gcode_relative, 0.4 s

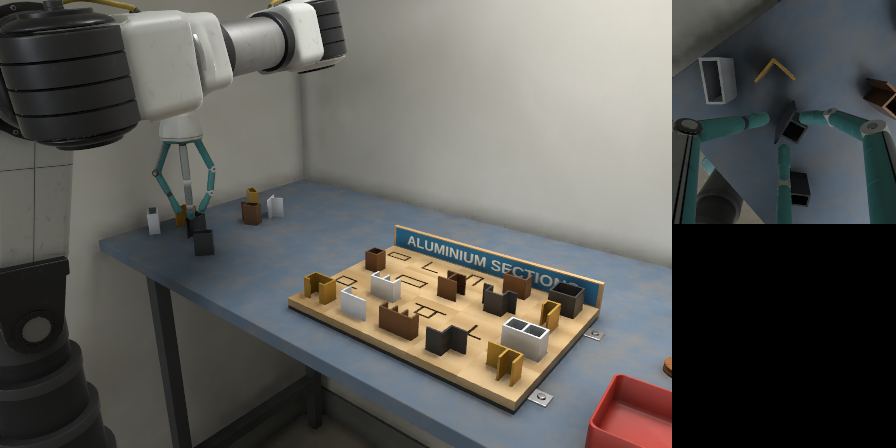R 395 240 856, 0 0 -100, 52 -85 0, 40, tips 0 -26 199, 23 13 200, -22 13 199. Base. Camera -139 -729 1217, 66 67 -35, 71 -71 -2

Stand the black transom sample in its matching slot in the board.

G91 G1 X-0.1 Y0.6 Z-7.8 A0.0 B0.0 C0.0 S39.6
